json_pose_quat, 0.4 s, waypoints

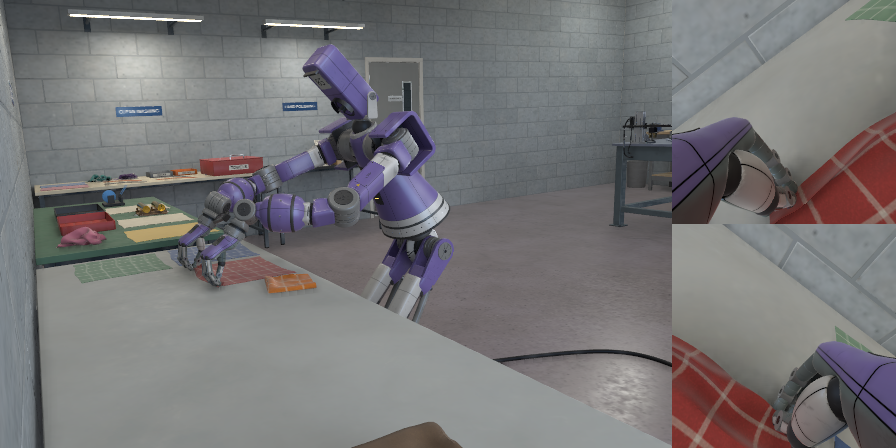R 694 -114 814, 1 1 -100, 100 3 1, 0, tips 17 46 120, 21 59 125, 4 57 124, -13 55 122. L 687 111 815, 1 0 -100, -100 -3 -1, 0, tips 15 -44 125, 21 -54 126, 4 -51 125, -13 -47 122. Base. Camera 1115 1666 1257, -47 -86 -18, -87 48 -5
{"right": {"position": [0.694, -0.114, 0.814], "rotation": [0.000, 0.696, 0.718, 0.004], "gripper": 0.000, "thumb": [0.017, 0.046, 0.120], "index": [0.021, 0.059, 0.125], "middle": [0.004, 0.057, 0.124], "ring": [-0.013, 0.055, 0.122]}, "left": {"position": [0.687, 0.111, 0.815], "rotation": [0.003, -0.718, 0.696, -0.005], "gripper": 0.000, "thumb": [0.015, -0.044, 0.125], "index": [0.021, -0.054, 0.126], "middle": [0.004, -0.051, 0.125], "ring": [-0.013, -0.047, 0.122]}, "base": [0.000, 0.000, 0.000]}

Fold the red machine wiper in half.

{"right": {"position": [0.694, -0.114, 0.810], "rotation": [-0.001, 0.695, 0.719, 0.000], "thumb": [0.019, 0.067, 0.109], "index": [0.020, 0.039, 0.117], "middle": [0.004, 0.050, 0.120], "ring": [-0.013, 0.054, 0.122]}, "left": {"position": [0.686, 0.112, 0.810], "rotation": [0.002, -0.718, 0.696, 0.000], "thumb": [0.019, -0.074, 0.110], "index": [0.019, -0.032, 0.117], "middle": [0.005, -0.041, 0.121]}}
